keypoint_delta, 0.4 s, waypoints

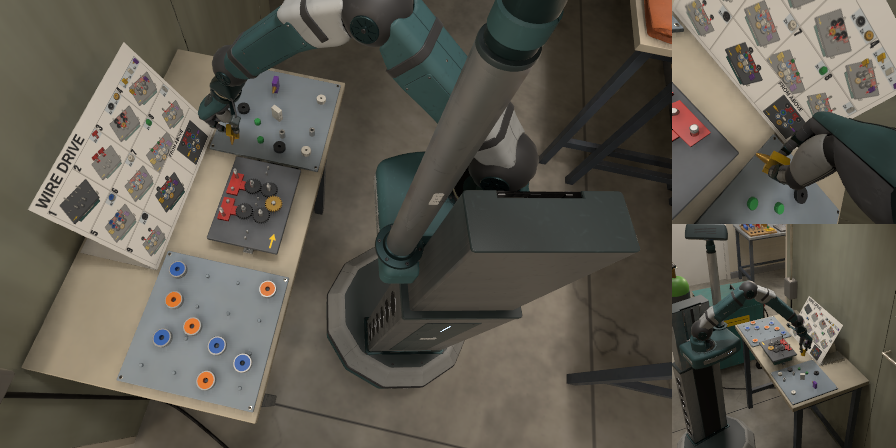R -220 869 622, 30 95 6, -95 29 15, 3, tips 15 34 124, 16 59 126, 6 44 68. Base. Camera 1827, 4 92 39, 100 -5 0

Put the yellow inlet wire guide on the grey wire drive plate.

R494493434518483549530486534t501505498i501495499m500500500
